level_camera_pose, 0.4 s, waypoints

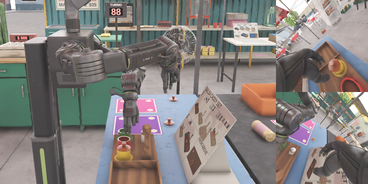R 115 350 1138, 0 100 0, 31 0 95, 44, tips 13 11 104, 20 67 105, 5 68 105, -8 34 56, -17 33 50. L -43 520 1130, 0 100 0, -4 0 100, 36, tips 12 -15 105, 20 -64 106, 5 -63 105, -8 -33 56, -18 -33 50. Base. Camera 670, 0 31 95, 100 0 0
R529587534500600500531500595044t500500500i500500500m500500500r500500500l500500500 L489630532500600500496500600036t500500500i500500500m500500500r500500500l500500500 B500500500

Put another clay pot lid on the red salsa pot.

R529587535500600500531500595044t499500500r500500499 L511632572500600500489500599036m501499501r500499499l500500499
